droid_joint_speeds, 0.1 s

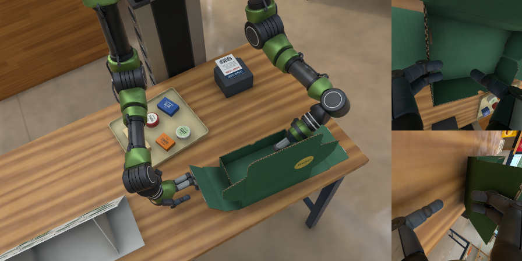R joints 19 2 88 15 -86 -106, 484 -213 49, 13 80 -59, -5 60 80, 46, tips 0 -32 130, 12 31 131, -12 31 131. L joints 4 12 79 59 -97 87, 528 113 74, -1 -33 -94, -5 -94 33, 46, tips 0 32 130, 12 -31 131, -12 -31 131. Torso joints 690. Base. Camera 940 -318 1141, -51 17 -84, 46 88 -10

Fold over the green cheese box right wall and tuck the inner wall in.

[-0.41, 0.18, -0.04, 0.07, -0.32, 0.49, 0.64, 0.000, 0.000, 0.000, 0.000, 0.000, 0.000, 0.000, 0.000, 0.000, 0.00, -0.01, 0.02, 0.00, 0.00, 0.01, 0.60, 0.000, 0.000, 0.000, 0.000, 0.000, 0.000, 0.000, 0.000, 0.000, 0.000, 0.000, 0.000, 0.00]
